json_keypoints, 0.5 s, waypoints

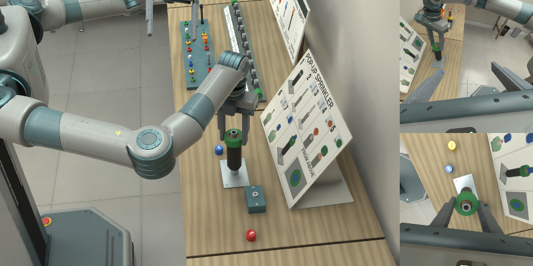R 683 -186 155, 0 0 -100, 90 -44 0, 56. L 536 93 351, -11 -81 -58, -95 -9 31, 128. Camera 522 -1356 1258, 4 74 -67, 99 -10 -5
{"right": {"points": [683.0, -186.2, 274.6, 648.9, -169.4, 154.6, 716.9, -202.9, 154.5]}, "left": {"points": [549.1, 189.8, 420.1, 466.1, 85.9, 373.4, 606.2, 99.7, 328.0]}}

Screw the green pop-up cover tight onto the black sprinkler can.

{"right": {"points": [684.2, -184.2, 274.7, 689.4, -149.4, 154.8, 678.5, -218.8, 154.7]}, "left": {"points": [549.5, 190.5, 420.3, 466.7, 86.5, 373.5, 606.9, 100.4, 328.2]}}
